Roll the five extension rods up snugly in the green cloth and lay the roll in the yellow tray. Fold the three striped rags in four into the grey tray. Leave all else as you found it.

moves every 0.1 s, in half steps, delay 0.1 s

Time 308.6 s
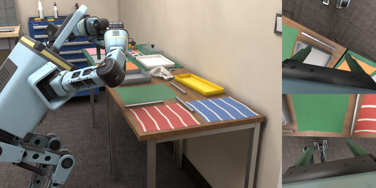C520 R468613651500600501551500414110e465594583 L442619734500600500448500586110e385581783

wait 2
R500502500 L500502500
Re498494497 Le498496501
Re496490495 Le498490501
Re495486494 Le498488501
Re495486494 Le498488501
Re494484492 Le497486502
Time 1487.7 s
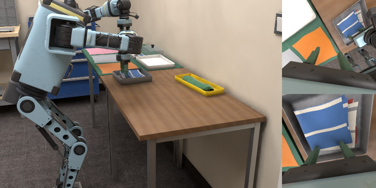C520 R473641740500600500534500406065e488580665 L474596785502600493453495412059e417561837

R500512500
R500512500
R500510500
R499510498
R500508500
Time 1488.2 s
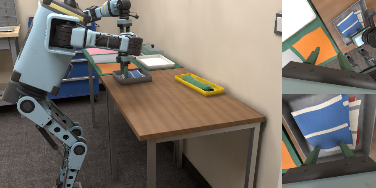C520 R473644740500600500534500406065e488582665 L474596785502600493453495412059e417561837

R500506500
R500504500
R500506500
R500506500
R500506500
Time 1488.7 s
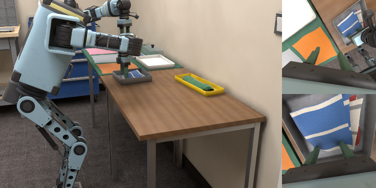C520 R473645740500600500534500406065e487582665 L474596785502600493453495412059e416561837

R500506500
R500506500
R500506500
hold
hold
hold
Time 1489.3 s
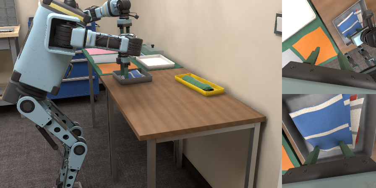C520 R473646740501600500534499406065e487582665 L474596785502600493453495412059e417561837

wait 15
R500498500
R500492500
R500482500
R500472500
R500466500
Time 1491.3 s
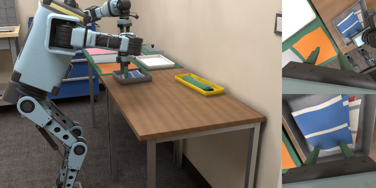C520 R473642740500600500534500406065e488581665 L474596785502600493453495412059e417561837

R500466500
R502464499
R502462499
R499464498
R499464498
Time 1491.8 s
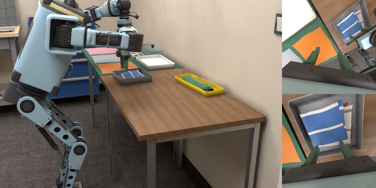C520 R473632740500600500534500406065e489576664 L474596785502600493453495412059e417561837

R499464498
R499464498
R499466498
R500470497
R500478497
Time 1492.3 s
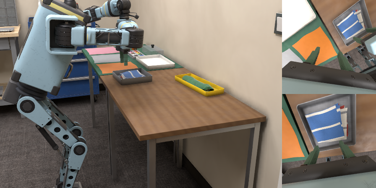C520 R473623739500600500534500406065e490571664 L474596785502600493453495412059e417561837

R500484500
R500490500
hold
R500500500
hold
R500500500501500502504 L500500500500502500503
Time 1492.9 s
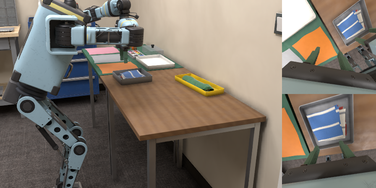C520 R473620739500600500534500406065e490570664 L474596785502600493453495412059e417561837

R499492493501504502500 L498498501
R502480486500506500506 L496498501500504500505
R504466476499510498500 L493496501502506499500
R505458468500514500507 L491496502503508500506
R506452459500516500500 L490494503503510500500
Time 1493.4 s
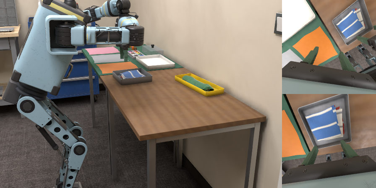C520 R473615735500600500528500404081e491566659 L473596785502600494450496414073e416560838

R509452453500518500507 L488494501500512500506
R510454451500518500500 L488494501500512500500
R510458449500518500504 L487496503502512499506
R510462449498520501500 L487496503502510499500
R511466446498522501504 L488494501501510502506
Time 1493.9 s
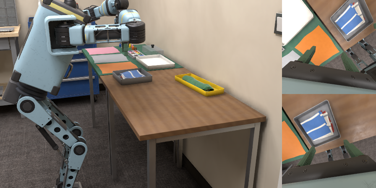C520 R476603722500600501512501401093e492561646 L470594786502600495441497420085e414560839

R512470445500522500500 L490494503501512502500
R513472442500522500504 L490494503502512499506
R513472439498524501500e489462435 L487494503502510499500
R515474438498524501504e485458433 L487494503501510502506
R516476436500522500500e483476432 L488494501501512502500
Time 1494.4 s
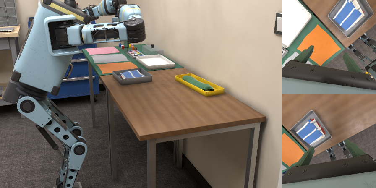C520 R479595707500600501491501400105e490554630 L467593786501600496433498426103e413560840

R516478436500522500504 L488494501502512499505
R516484439500522500500 L488496501502510499500
R514490443498520501500 L490498503500508500500
R511492456497514500500 L494496502500506500500
R508496468499510498500 L496498501501506502500
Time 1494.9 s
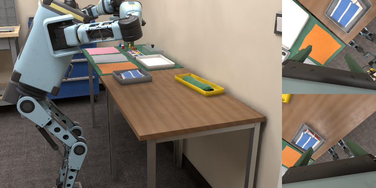C520 R483591691500600501472500404109e485553615 L464591787501600496426499432108e411559841

R505498483
hold
L500500500
hold
hold
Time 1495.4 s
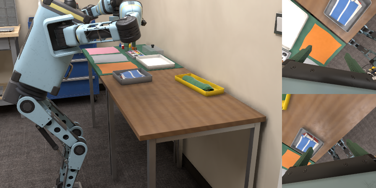C520 R484590688501600500469501405109e484553612 L463591787501600497425498434108e411559841

hold
hold
hold
hold
hold
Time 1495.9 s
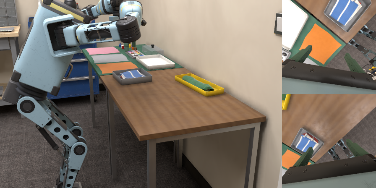C520 R484590688500600500469500405109e484553612 L463591787501600497425498434108e411559841

hold
hold
hold
hold
hold
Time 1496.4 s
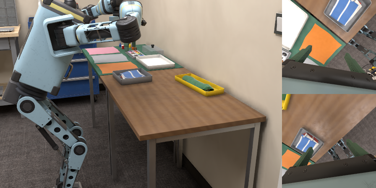C520 R484590688500600500469500405109e484553612 L463591787501600497425498434108e411559841

done
